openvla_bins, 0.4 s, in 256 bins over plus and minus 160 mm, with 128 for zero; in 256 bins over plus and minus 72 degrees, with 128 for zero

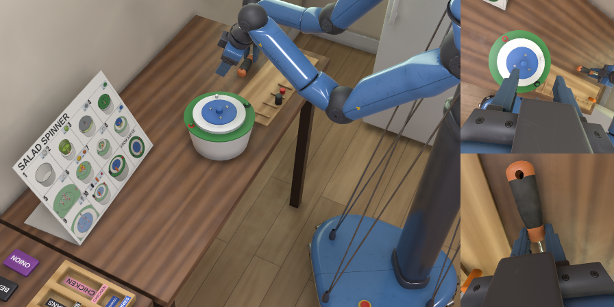R 76 -354 2257, -1 68 74, -89 -35 31, 26. L -16 -257 1750, -32 37 87, 28 -84 46, 56. Base. Camera 1458, 0 -67 -74

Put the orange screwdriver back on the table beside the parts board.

128 134 133 128 129 128 3 128 128 128 128 128 128 151 128 128 128
